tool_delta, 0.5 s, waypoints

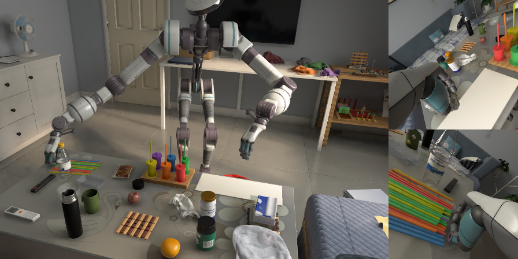R -824 967 1577, -1 100 -7, -19 -7 -98, 0, tips 24 44 133, 27 72 136, 9 54 93. L 297 748 1366, 0 100 0, 60 0 80, 21, tips 21 -37 153, 30 -79 155, 6 -79 155. Camera 967, 1 41 91, 100 -3 0

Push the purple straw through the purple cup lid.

R503499500500500500500t500501500i500500500m500500500 L500500500500500500501t500500500i500500500m500500500
